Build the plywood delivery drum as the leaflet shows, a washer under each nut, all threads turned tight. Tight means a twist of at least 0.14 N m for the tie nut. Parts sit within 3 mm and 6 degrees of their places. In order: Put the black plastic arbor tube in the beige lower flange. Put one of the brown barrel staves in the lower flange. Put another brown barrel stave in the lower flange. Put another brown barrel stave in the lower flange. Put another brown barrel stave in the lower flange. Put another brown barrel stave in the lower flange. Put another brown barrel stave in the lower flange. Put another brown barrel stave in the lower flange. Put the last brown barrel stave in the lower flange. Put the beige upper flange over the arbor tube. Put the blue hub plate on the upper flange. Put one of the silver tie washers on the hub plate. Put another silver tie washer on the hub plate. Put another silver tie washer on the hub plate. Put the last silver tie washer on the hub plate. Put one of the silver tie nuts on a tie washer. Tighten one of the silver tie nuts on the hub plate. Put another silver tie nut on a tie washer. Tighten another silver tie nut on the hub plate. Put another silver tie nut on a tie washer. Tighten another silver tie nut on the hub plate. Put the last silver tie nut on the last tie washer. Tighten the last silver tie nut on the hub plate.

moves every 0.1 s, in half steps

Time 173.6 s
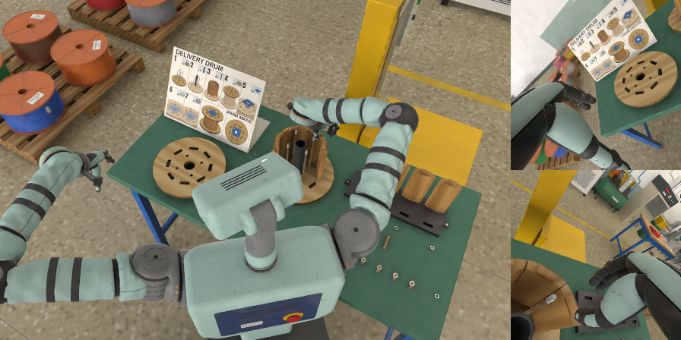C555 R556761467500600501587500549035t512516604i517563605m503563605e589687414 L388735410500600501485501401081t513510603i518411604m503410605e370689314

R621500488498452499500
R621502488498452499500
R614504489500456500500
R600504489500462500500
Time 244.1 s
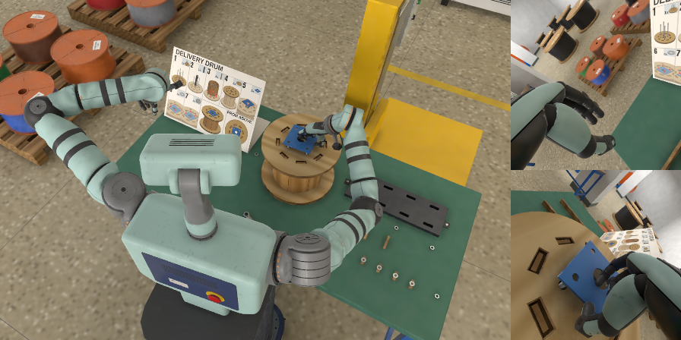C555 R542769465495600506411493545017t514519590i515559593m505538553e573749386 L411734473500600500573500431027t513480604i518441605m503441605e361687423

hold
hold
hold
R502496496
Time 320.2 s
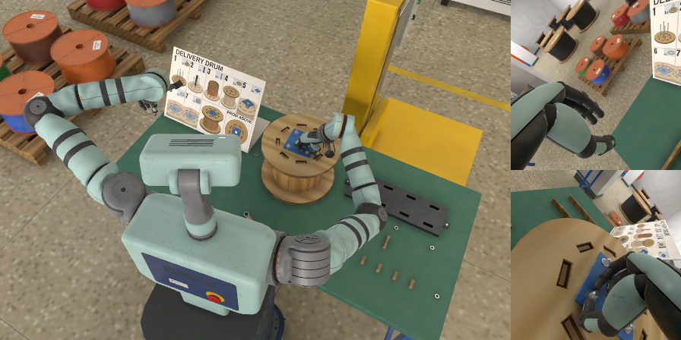C555 R538774458500600500413500549009t515523590i515552592m506536558e576751382 L411734473500600500573500431027t513480604i518441605m503441605e361687423

Rt499500500
Rt500501500
hold
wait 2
R503486495
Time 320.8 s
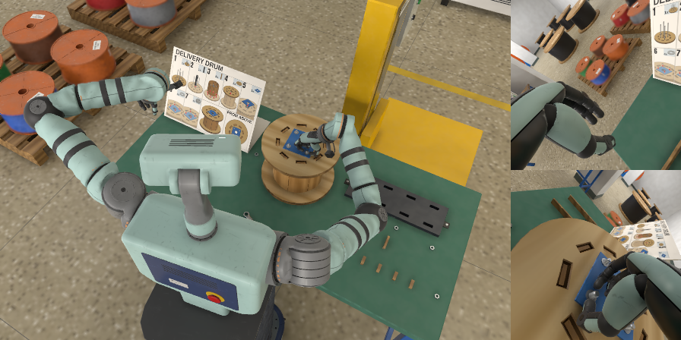C555 R538774458500600500413500549010t515523590i515554592m506536558e576751382 L411734473500600500573500431027t513480604i518441605m503441605e361687423

R507470490
R515464483500492500500t500499500i499503500m500500502
R526470475500478500500m500500503
R539482464500466500500i499502500m500500503
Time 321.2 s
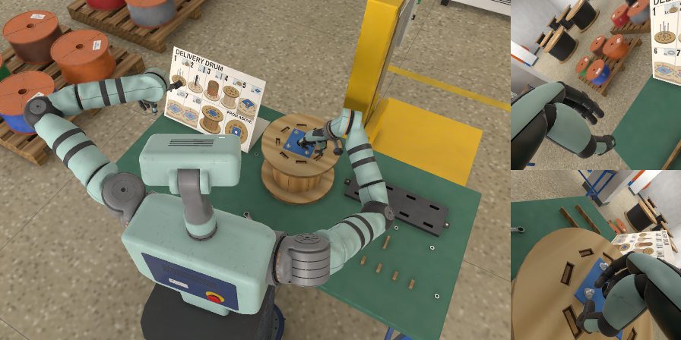C555 R543767454501600500408501539012t515522590i514556592m506536560e580747381 L411734473500600500573500431027t513480604i518441605m503441605e361687423

R554490451499458502500m500500503
R570494439499448502500
R580494427498438499500
R588494420498432499500e539444468
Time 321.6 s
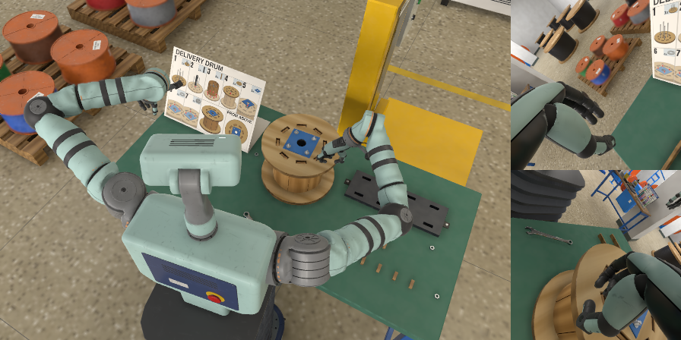C555 R559766440501600500400501497012t515522590i514557592m506536562e588738374 L411734473500600500573500431027t513480604i518441605m503441605e361687423

R591492419497430501500e533440470
R589492418497430501500
R589494418498430499500
R589492418498430499500
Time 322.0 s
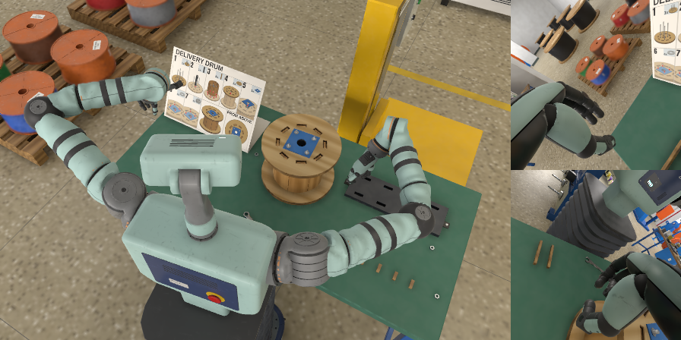C555 R576766424500600501412500453012t515522590i514557592m506536562e595724366 L411734473500600500573500431027t513480604i518441605m503441605e361687423

R589492418498430499500
R589494418498430499500
R589494418496430498500
R589492418497430496500
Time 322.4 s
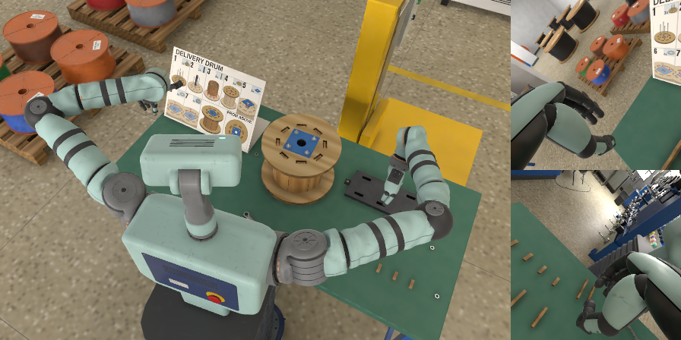C555 R598765404499600500454500411012t515522590i514557592m506536562e598708358 L411734473500600500573500431027t513480604i518441605m503441605e361687423

R590492416499430497500
R590494416498430499500
R589494418498430499500
R589492418499430497500
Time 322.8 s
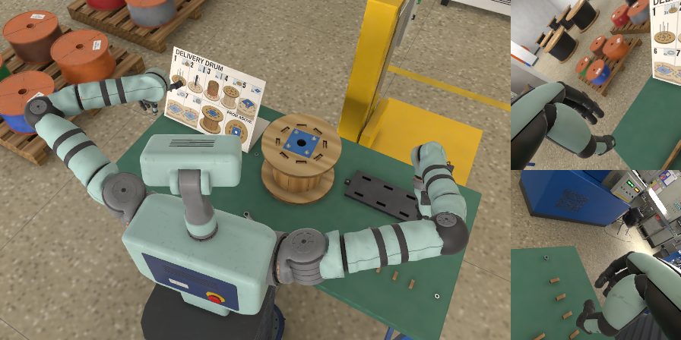C555 R618764386499600500505500400012t515522590i514557592m506536562e600699345 L411734473500600500573500431027t513480604i518441605m503441605e361687423

R589492418499430497500
R588494420498430499500
R588494420499432497500
R581492425499438497500
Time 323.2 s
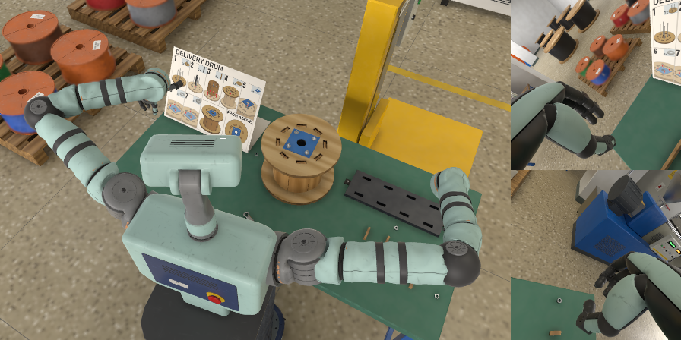C555 R638763369499600500554500416012t515522590i514557592m506536562e598695326 L411734473500600500573500431027t513480604i518441605m503441605e361687423

R569492436499444497500
R553494449501456498500
R539494464501468498500
R523496478499480497500
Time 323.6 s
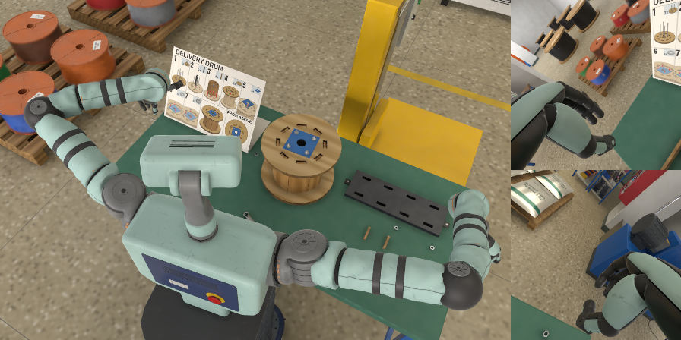C555 R648762360499600499575500434012t515522590i514557592m506536562e595693315 L411734472500600500573500431027t513480604i518441605m503441605e361687423

R507496490
hold
R498496499
hold
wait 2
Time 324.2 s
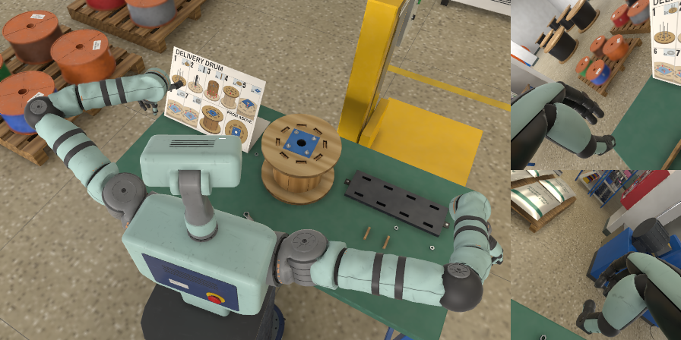C555 R649762359500600499577499437012t515522590i514557592m506536562e594693314 L411734473500600500573500431027t513480604i518441605m503441605e361687423

R496498500
hold
hold
hold
B500500505
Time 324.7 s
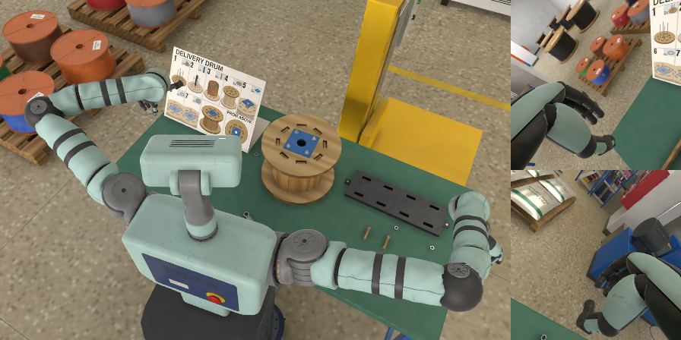C555 R649762359500600499577499437012t515522590i514557592m506536562e594693314 L411734473500600500573500431027t513480604i518441605m503441605e361687423

B501500519
B502501536
B502502547
B502502548
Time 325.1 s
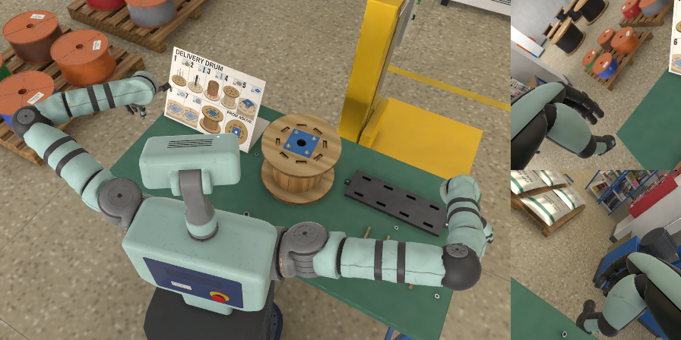C555 R647763377500600499583500445012t515522590i514557592m506536562e597693327 L399734467500600500579500439027t513480604i518441605m503441605e354687413

B501501539
R497494496 B500500522
hold
R503498495502500501500
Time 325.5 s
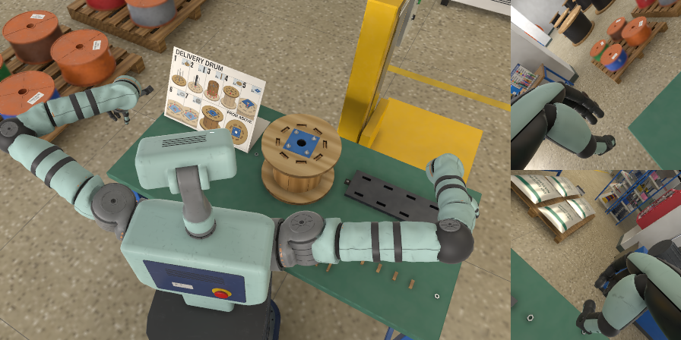C555 R644762391500600499587499451012t515522590i514557592m506536562e598693337 L390734462500600500583500445027t513480604i518441605m503441605e349687405

hold
hold
hold
hold
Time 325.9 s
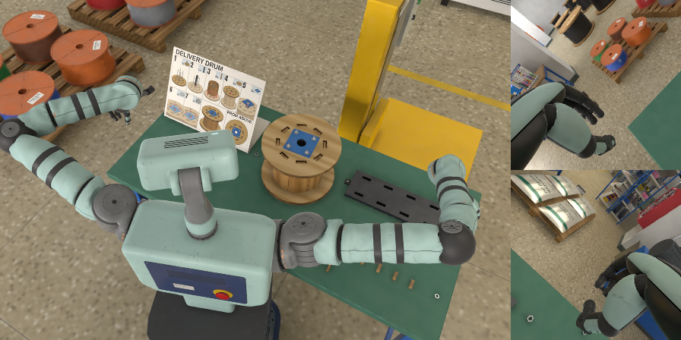C555 R644762391500600499587500451012t515522590i514557592m506536562e598693337 L390734462500600500583500445027t513480604i518441605m503441605e349687405

hold
hold
hold
R499500497
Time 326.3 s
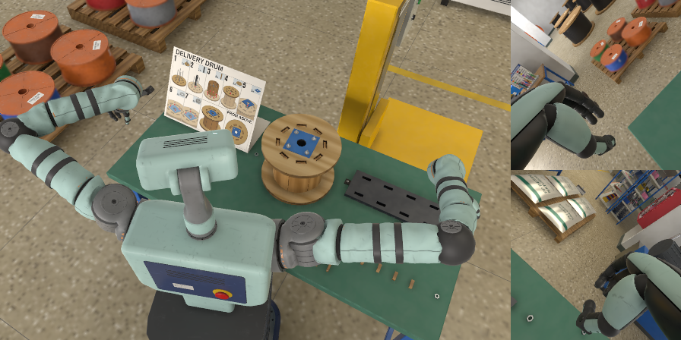C555 R644762391500600499587500451012t515522590i514557592m506536562e598693337 L390734462500600501583500445027t513480604i518441605m503441605e349687405

R498520499
R498542499
R498562499
R498576499
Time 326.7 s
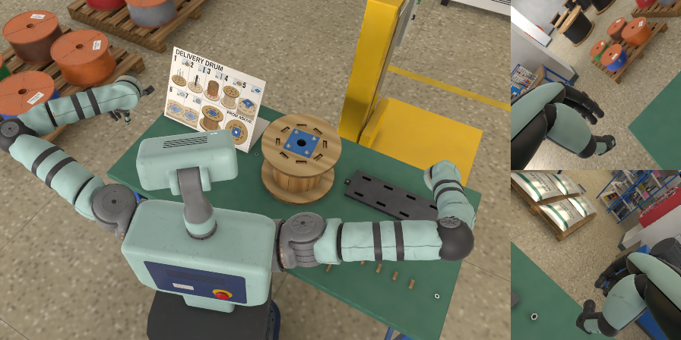C555 R644772391500600499587500451012t515522590i514557592m506536562e599695341 L390734462500600500583500445027t513480604i518441605m503441605e349687405

R499590497
R499600497
R497602496
R496598498
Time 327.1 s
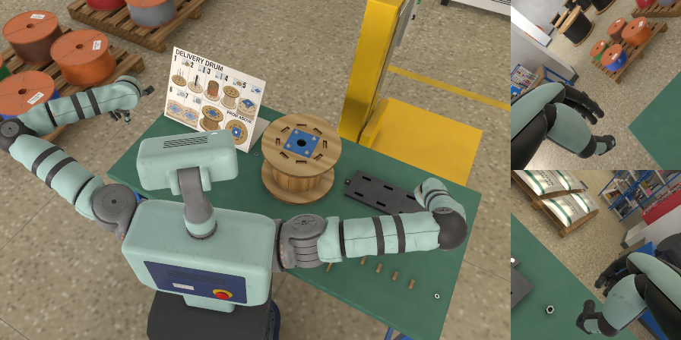C555 R644791391500600499587500451012t515522590i514557592m506536562e601702350 L390734462500600500583500445027t513480604i518441605m503441605e349687405

R498588499
R499574497
R496556498
R496538498e498524521
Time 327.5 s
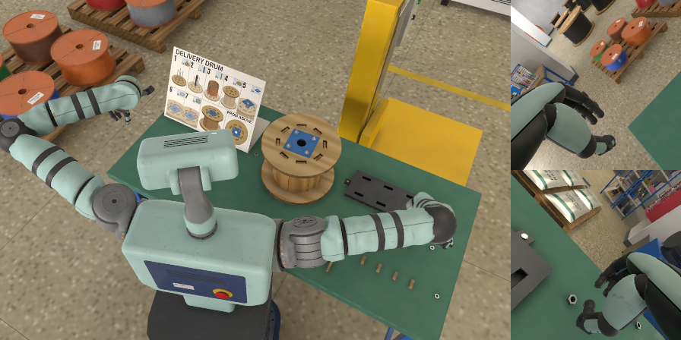C555 R644812391500600499587500451012t515522590i514557592m506536562e602712358 L390734462500600500583500445027t513480604i518441605m503441605e349687405

R499518497e498510517
Re499504506
R498496499
hold
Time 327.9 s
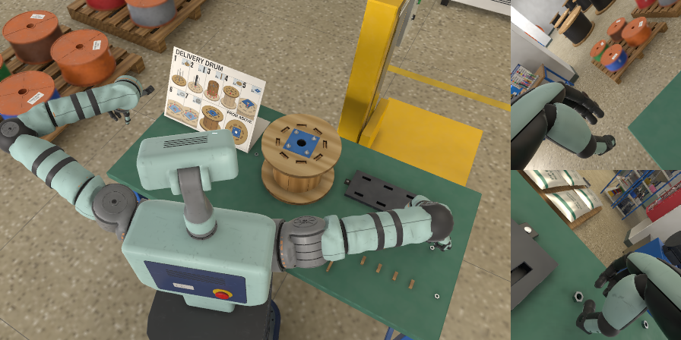C555 R644814391500600499587500451012t515522590i514557592m506536562e601714360 L390734462500600501583500445027t513480604i518441605m503441605e349687405

R498498499500502500500
R500502500500514500500
R500508500499526497500
R502510501499530497500
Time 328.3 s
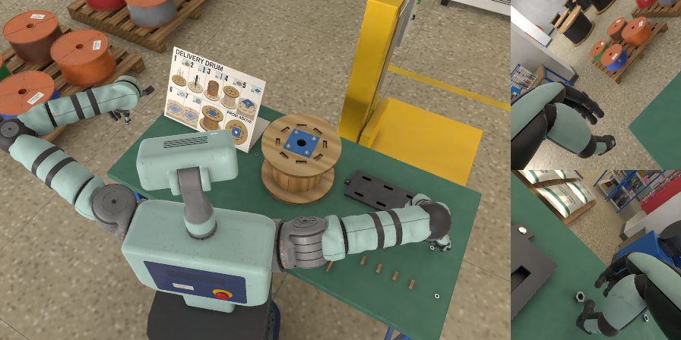C555 R644816391500600499581499442012t515522590i514557592m506536562e601716363 L390734462500600501583500445027t513480604i518441605m503441605e349687405

R503510499499532497500
R501512498498534499500
R500512500498532499500
R498510499499522497500
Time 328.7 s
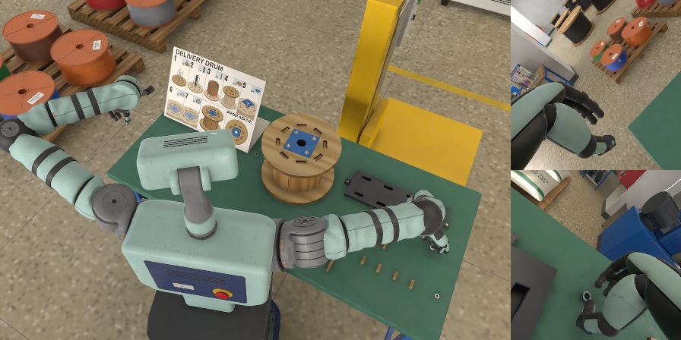C555 R645819391501600498566498425012t515522590i514557592m506536562e599722368 L390734462500600500583500445027t513480604i518441605m503441605e349687405

R498510499499512497500
R498512499500506500500
R499512497500502500500
R499506497
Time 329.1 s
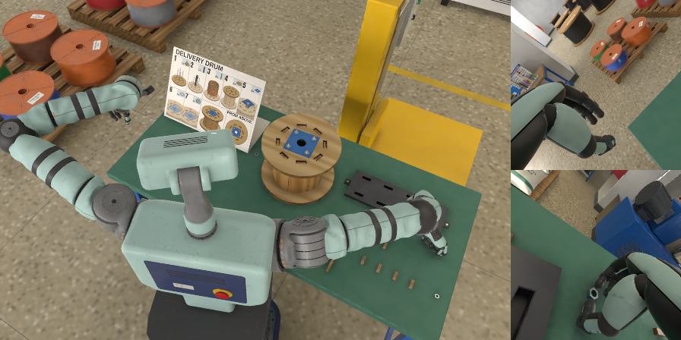C555 R645822391501600497559497420012t515522590i514556592m506536562e598726370 L390734462500600500583500445027t513480604i518441605m503441605e349687405

hold
hold
Rt500505500i500495500
hold
hold
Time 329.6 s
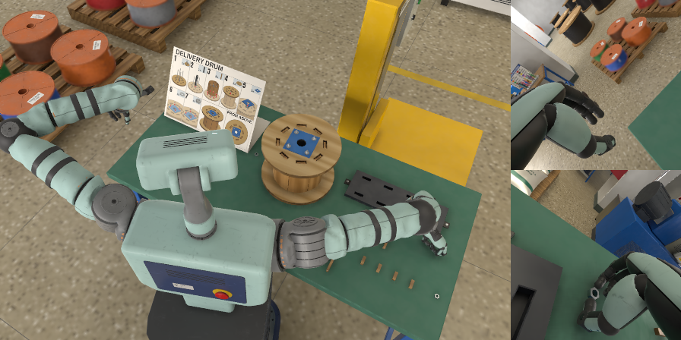C555 R645822391501600497559497420007t515525590i515553591m506536562e598726370 L390734462500600500583500445027t513480604i518441605m503441605e349687405

Ri500496501
Ri500496501
Rt500501501i500496501
Rt500499500i500499500
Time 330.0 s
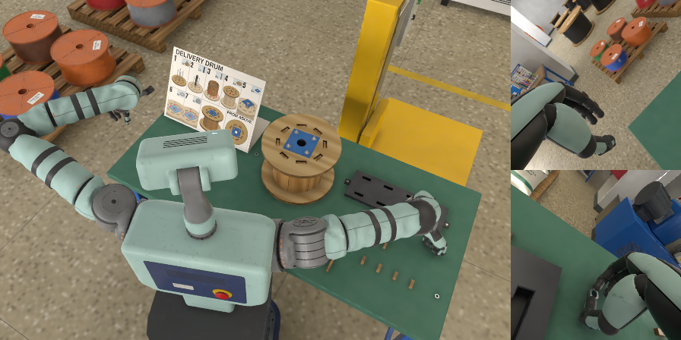C555 R645822391502600497559497420004t514526590i515550592m506536562e598726370 L390734462500600500583500445027t513480604i518441605m503441605e349687405

Rt500502498i500498498m500500498
Rt501504497i501496497m500500497
hold
Rt501506498i501495498m500500497
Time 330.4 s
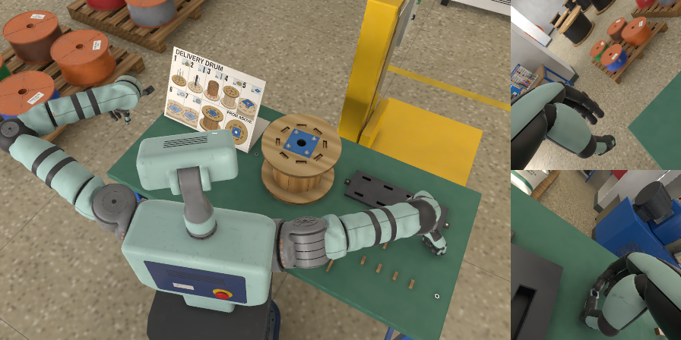C555 R645823391501600497559497420003t515527589i515549591m506536560e598726370 L390734462500600500583500445027t513480604i518441605m503441605e349687405

Rm500500497
hold
Rm500500497
R500496500
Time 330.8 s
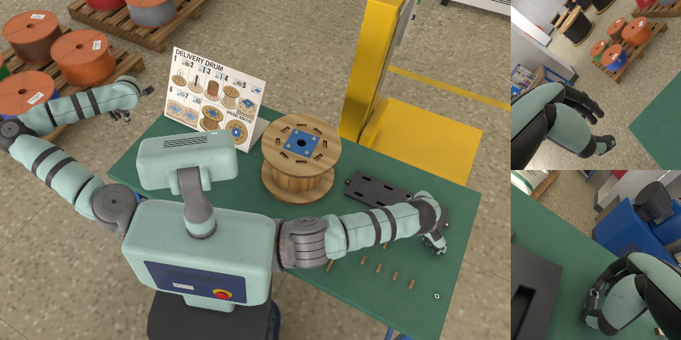C555 R645822391501600497560497420003t515527590i516549591m506536557e598726370 L390734462500600500583500445027t513480604i518441605m503441605e349687405

R498494499
R499490497m500500498
R499484497
R498482499
